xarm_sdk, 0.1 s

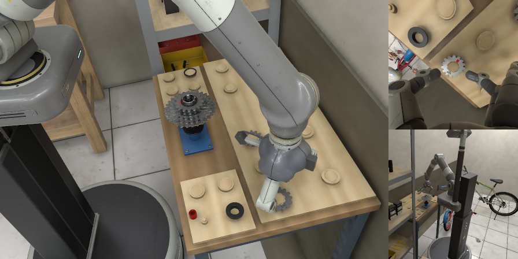R 622 -204 853, -1 0 -100, 54 84 -1, 54, tips 0 -40 163, 30 125 157, 0 38 164, -30 125 157. Base. Camera 507 -669 1567, -8 68 -73, 99 0 -11
arm.set_servo_cartesian([621.6, -204.4, 852.6, -179.7, -0.3, 147.2])
arm.set_gripper_position(301)
arm.move_thumb(0.0, -39.6, 162.7)
arm.move_index(30.3, 124.6, 157.1)
arm.move_middle(0.0, 37.7, 164.3)
arm.move_ring(-30.3, 124.6, 156.8)
base.move(0.0, 0.0, 0.0)

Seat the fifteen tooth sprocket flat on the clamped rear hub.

arm.set_servo_cartesian([621.7, -203.6, 850.9, -180.0, 0.0, 147.2])
arm.set_gripper_position(302)
arm.move_thumb(0.0, -39.5, 162.2)
arm.move_index(30.3, 124.9, 156.9)
arm.move_middle(0.0, 37.8, 164.2)
arm.move_ring(-30.3, 124.4, 157.0)
base.move(0.1, 0.0, 0.0)
